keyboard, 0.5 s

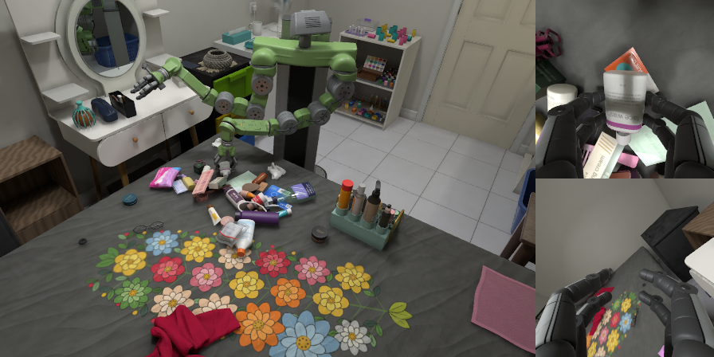R -580 702 1516, -52 17 -84, -55 69 48, 40, tips 18 -28 147, 18 28 146, -18 28 147, -18 -28 147. L -193 1125 1512, -10 99 -4, 98 11 16, 49, tips 18 32 146, 18 -33 146, -18 -33 146, -18 32 146. Base. Camera 1163, 2 62 79, 100 -3 0

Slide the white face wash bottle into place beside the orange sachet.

L> d4 f11 w2 e3 x15
